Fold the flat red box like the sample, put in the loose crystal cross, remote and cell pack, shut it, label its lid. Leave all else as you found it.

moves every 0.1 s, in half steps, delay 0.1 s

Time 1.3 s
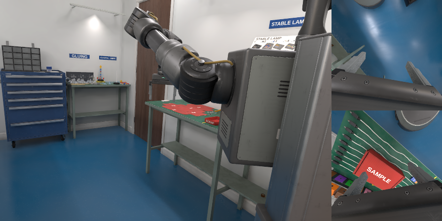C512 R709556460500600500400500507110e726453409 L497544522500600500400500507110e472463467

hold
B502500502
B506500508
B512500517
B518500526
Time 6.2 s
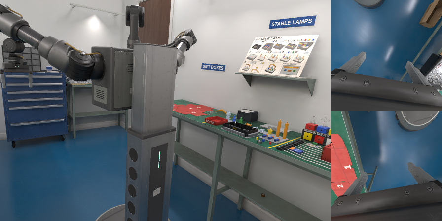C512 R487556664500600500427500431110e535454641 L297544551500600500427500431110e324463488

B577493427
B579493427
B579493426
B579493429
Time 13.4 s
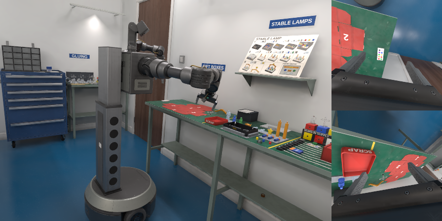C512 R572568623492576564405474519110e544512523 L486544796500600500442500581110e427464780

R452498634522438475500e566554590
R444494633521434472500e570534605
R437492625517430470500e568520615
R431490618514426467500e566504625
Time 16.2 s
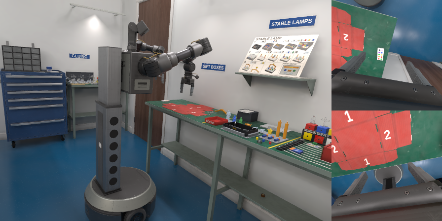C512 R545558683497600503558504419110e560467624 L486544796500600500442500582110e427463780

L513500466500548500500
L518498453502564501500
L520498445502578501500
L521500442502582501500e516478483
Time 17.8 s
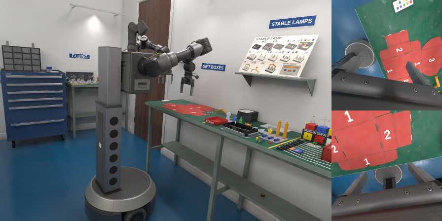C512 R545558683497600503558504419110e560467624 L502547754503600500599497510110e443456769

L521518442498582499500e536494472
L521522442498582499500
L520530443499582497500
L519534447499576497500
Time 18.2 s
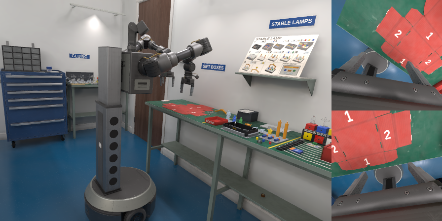C512 R545558683497600503558504419110e560467624 L507552741503600498584497446110e450455764

L514532458498558499500
L509524474500538500500
L506512487500520500500
hold
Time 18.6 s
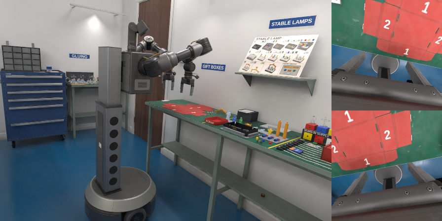C512 R545558683497600503558504419110e560467624 L509558734502600497559496419110e458458760

hold
hold
hold
L500502500
R500508500e498504499 L500508500e499504497
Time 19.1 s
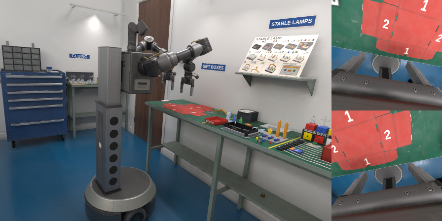C512 R545558683497600503558504419110e560467624 L510558733502600497558496418110e458458760

R500520500e498516499 L500520500e499516497
R500534500e499532497 L500534500e498532499
R500546500e501546498 L500546500e499546502
R500558500e502554501 L500558500e501554503
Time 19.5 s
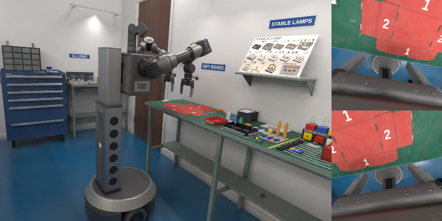C512 R545562683497600503558504419110e560471625 L510562733502600497558496419110e458461760

R500558500e504556502 L500558500e503554503
R500552500e502550501 L500552500e502548501
R500546500e501546498 L498544499e500546500
R498546499e501544498 L498544499e499546502
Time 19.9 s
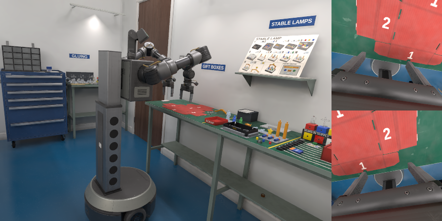C512 R545573683497600503558504419110e560482625 L510573733502600497558496419110e459472760

R498544499e501544498 L500544500e499544502
R500542500e501542498 L500544500e500542500
R500540500e501542498 L500542500e498540499
R500540500e501542498 L498542499e498542499
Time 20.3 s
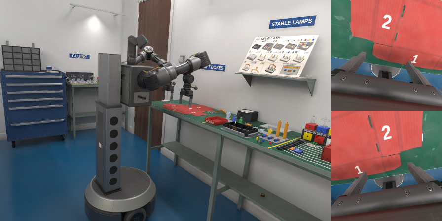C512 R545582683497600503558504419110e560491625 L510582733502600497558496419110e459481760

R500542500e501542498 L500542500e497544501
R500536500e499538497 L500536500e496540500
R500526500e497528497 L500524500e495530498
L500510500
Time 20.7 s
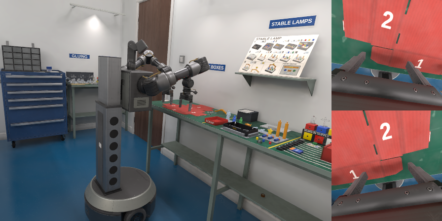C512 R545591683497600503558504419110e560499625 L510591733502600497558496419110e459490760

R500500500501500498500
R498500499
hold
R500502500
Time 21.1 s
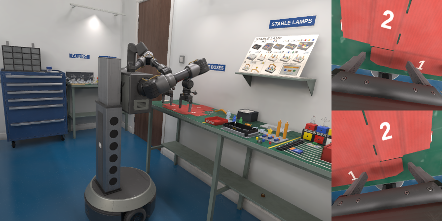C512 R545592683498600504558504419110e560500624 L510592733502600497558496419110e458492760

hold
R502502501 L500502500
R503506503 L504506502
R503516503 L505514502
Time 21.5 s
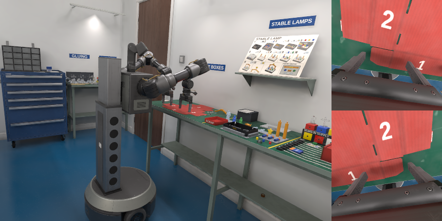C512 R545592683498600503558504419110e560501624 L510592733502600497558496419110e458492760

R500522504 L504522500
R497526503 L502528496
R497528503502500501500 L502528496
R497522503 L502520496
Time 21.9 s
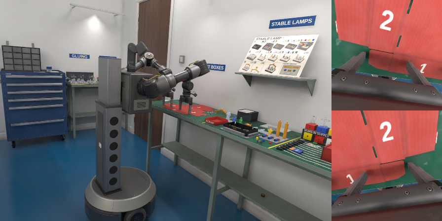C512 R546596684498600503558504419110e561503626 L511596733502600497558496419110e460495760

R496510505 L505510493
R494506508 L506506492
R493506512 L507506488
R493502512 L507502490
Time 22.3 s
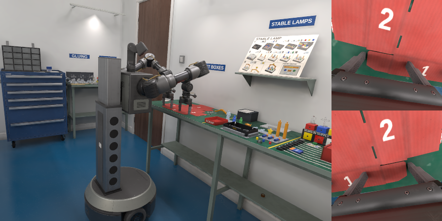C512 R545598685498600503558503419110e561505628 L511598733502600498558497419110e462496759

R493496510 L506496492
R495488507 L505490493
R494480508 L506480492
R491474511 L507474488495500496500
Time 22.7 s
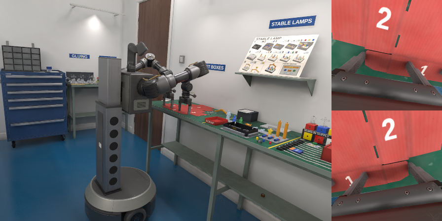C512 R545598685498600502558503418110e560504628 L511598732501600498558497419110e462496759

R488468517507500505490 L510468482493500495490
R485466520511500509500 L513466480488500493500
R483464523517498512470 L517464477483502488470
R482470525521498516500 L520468469477502483500e466498527
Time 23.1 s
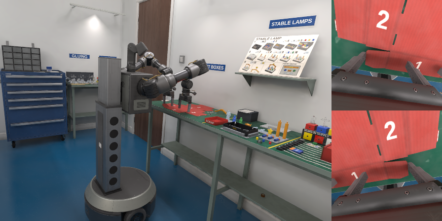C512 R544591686497600504557505418110e559501627 L512592732503600497559496419104e460492759

R477478533527498518461 L526478461474502480468
R472496538530498522500 L528496460469502480500
R471510542529498524472 L529510458467504481472
R474526539526500525500 L527528464467502481500
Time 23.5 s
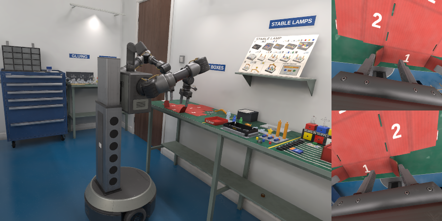C512 R542582689491598516557518420061e561499620 L514581728512598487557483420061e453489762

R476540535526500525487 L527516473471500481487
R482550527524500519500 L523516473475500482500
R487550520521500516500 L521526472480500487500
R488536519518500510500e519546486 L516534479485500489500
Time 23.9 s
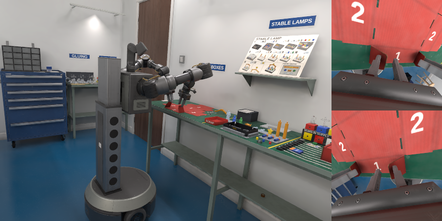C512 R537586696478593530554538425033e566509615 L519587722522592469553462425033e450499770

R487532514512500507500e511532494 L508532486490500493500
R488526508e507522499 L500526491
R487520499 L494520489498500499500
R479512489 L481514483
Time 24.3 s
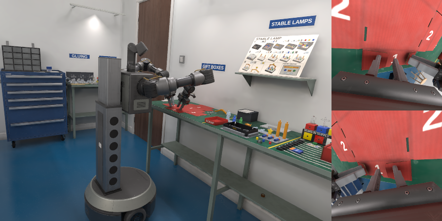C512 R535593699473588538551547428033e569516614 L521593718527589462551453428033e451507774

R467506477 L467508475
R456508470 L457508468
R458506471 L459506469e492496503
R469490476496500498500 L468490479501500503500e492480494
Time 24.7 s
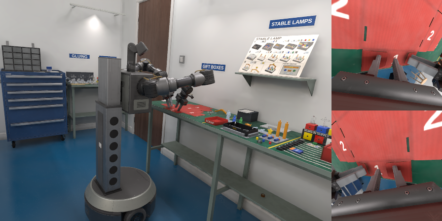C512 R529594696473588539551547428033e570517612 L516594715528588462551453428033e450507775

R488462482491500496507 L478464495506500507507
R508440477486500492500 L480442515511500509500
R522436464483500488540 L474436534517500512540
R530454461483500488540e480438487 L473452541517500512540
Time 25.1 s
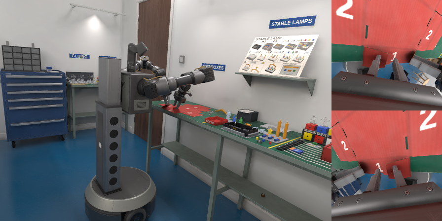C512 R527587691476591534553542426035e568510611 L511588713524591466553458426037e448500772

R530474472486500492540 L483472538513500510540
R540488478486500492540 L493488547513500510540
R560490474483500488531 L495492566516500514530
R579494469481500488500 L496494583518500514500e499474482
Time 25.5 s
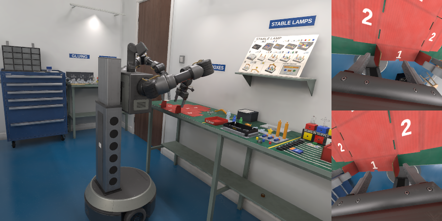C512 R532581685481595526555532423086e564501609 L507581720519595474555468423087e444492770

R589500467481500488500 L499500593519500512500
R594514469483500488500 L502514599518500510500
R592526475487500490500 L506528596514500508500e515520506
R584542482489500491500 L511542585513500510500e524536510
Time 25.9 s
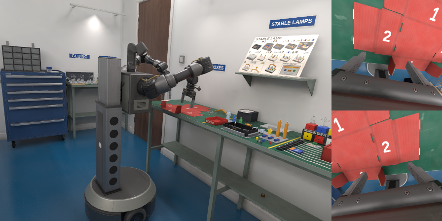C512 R550580678490599513557516419109e563498609 L507580740509599487557484420110e444488767

R568554490489500491500 L513552565512500507500e533544510
R545552498491500492500 L512552542510500507500e533548510
R528542501 L510542526e525538509
R513524501497500497500 L505526513504500502500e516522503
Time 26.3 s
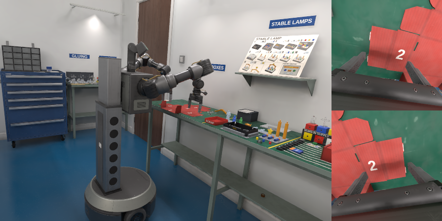C512 R564590676496600505558506419109e564502613 L509590754503600495558494419110e449496770

R504510500 Le506508501
hold
hold
hold
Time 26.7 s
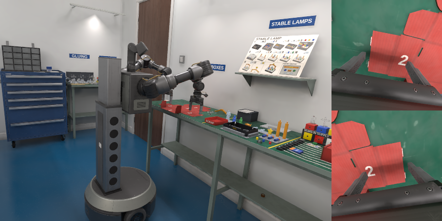C512 R566593676497600504558505419109e565504615 L509593756503600496558496419110e451499770

R497510501 L501510498
R497520503 L502522496
R497528503 L502528496
R497526503 L503526497
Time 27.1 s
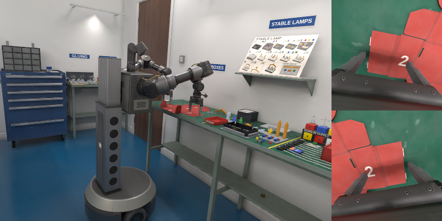C512 R566595676497600504558505419109e565505615 L510595755503600496558495419110e452501770

R496516505 L504516495
R493506506 L504506491500502500500
R492506509 L507506490
R492504509 L507504488
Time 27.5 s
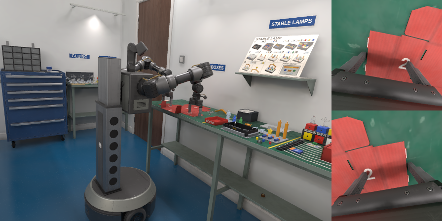C512 R565598677498600503558503419110e565507617 L510598755502600498558497418110e454502770

R493498510 L507500490
R494492508 L506492492
R494484508 L507484490
R492476509 L507476488
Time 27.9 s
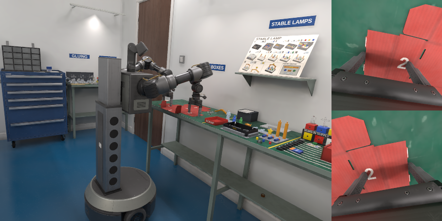C512 R565598678498600502558503418110e565506618 L510598754501600498558497418110e454502769

R489470515505500504500 L512470483495500496500
R487464520508498506500 L515464480492500494500
R481460529512498507500e492478492 L521460472488500493500
R476460535513498510500 L524460465486502492500
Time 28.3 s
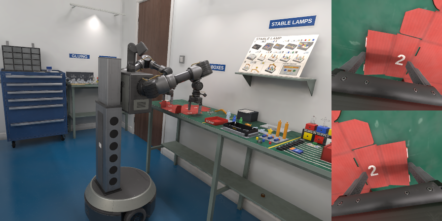C512 R564592678498600503557504418110e564503617 L511592753502600497558496419110e453499769

R467462547517498512500 L533464453483502488500
R466472548519498512500 L534472452480502487500
R481488529515498511500 L522488470
R503502503 L504502500
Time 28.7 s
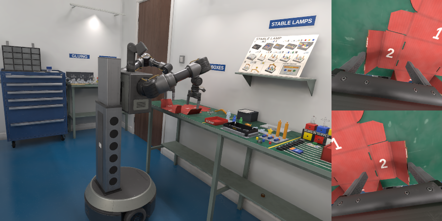C512 R561584683495599509557510419110e562499617 L514584748506600493558491419110e452496767

R526506492502500505500 L501506527496500498500
R543502497499500502500 L511504540500500500500
R555502520496500498500 L537504545504500502500
R558506543495500496500 L560506542505500502500e556506461
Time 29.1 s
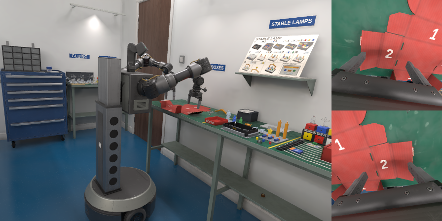C512 R564583684492599510558513419109e562499616 L516583751507599490557487419110e451496768

R553514564495500496500 L579514528505500504500e579514445
R545524572495500496500 L584522517505500504500
R525534568495500496500 L572534499507500503500
R506540557496500494500 L554540486507500503500
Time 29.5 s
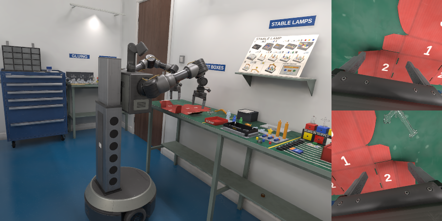C512 R574585695494600507558509419109e557502632 L530585757504600492558491419110e465500759

R491536540496500494500 L533536479
R488526523 L519526482
R493514510 L508514491503500499500
hold
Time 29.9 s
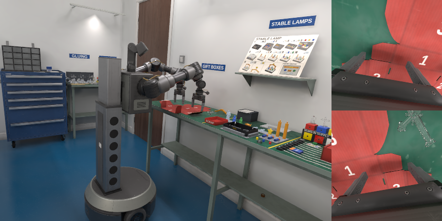C512 R575592703497600504558505419109e553508644 L538592755502600495558495419110e475506751

R500500500
hold
hold
R499510502 L500510500
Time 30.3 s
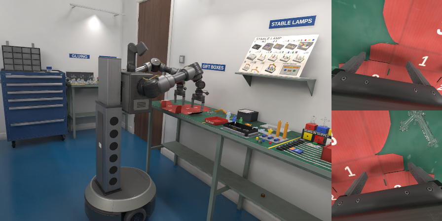C512 R574593704497600504558505419109e553509644 L539593754503600496558496418110e475506751

R499522502498500499500 L501522498
R499530502 L501528498e506526507
R498526504 L501526498e508528506
R496516505 L502516495
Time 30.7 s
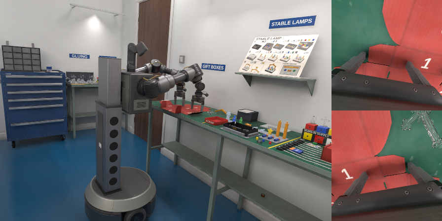C512 R574596705497600503558504419109e553511645 L539596754503600497558496418110e476509752

R495506507 L505506493
R494504508 L507506490
R493502510 L509504489
R494498508 L507500488
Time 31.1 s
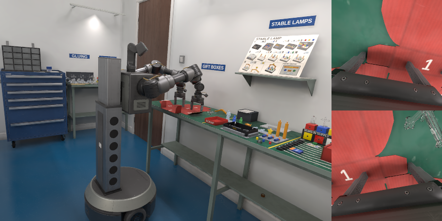C512 R573598706498600502558503419110e552512647 L539598753502600498558497419110e477511751

R496492505 L507492490
R495484507 L507484490
R492478509 L507478490
R490472513505500504500 L509472484495502498500
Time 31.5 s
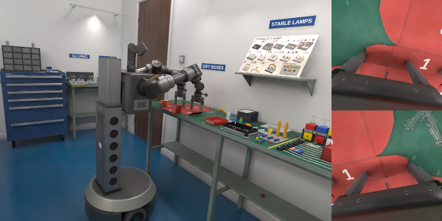C512 R573597706498600502558503418110e552511647 L540597753502600498558497419110e477510750

R486468518508500506490 L512468481492502494490
R484464521513500510500 L514466478486502492500
R483466523517498512470 L518466475481502488470
R479474528521498516500 L518474473479502484500
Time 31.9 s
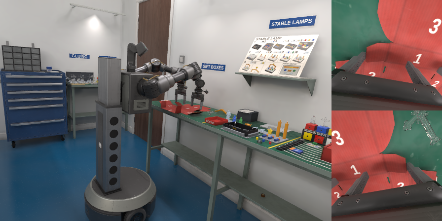C512 R573589707496600506556507418097e551508646 L541589752504600494558493419104e476507750

R473486536526496520470 L524484465473502482463
R473502536527498523500 L526502461470502483500
R472516538527498523474 L529514458470502485473
R476532535525500524500 L528532460470502485500
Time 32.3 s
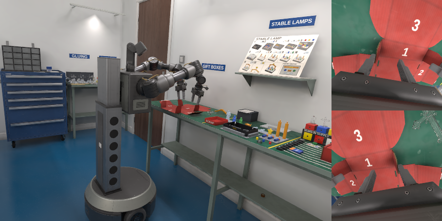C512 R569581711488597520557523421053e554505640 L544581747515597483556477421053e471504755

R478544534523500521488 L524544465471500485488
R482556527520500520500 L518556475475500487500
R484548526520500515500 L520548478478500486500
R488532517515500511500 L512532481485500489500
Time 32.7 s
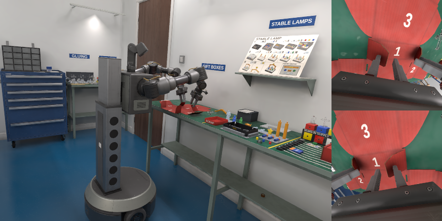C512 R565589718476591533553541425034e560514635 L548588741523591466553459425034e468513762

R489528510 L505526485492500494500
R495522507504500502500 L504524491
R496518505 L503518497
R499508502 L502510501
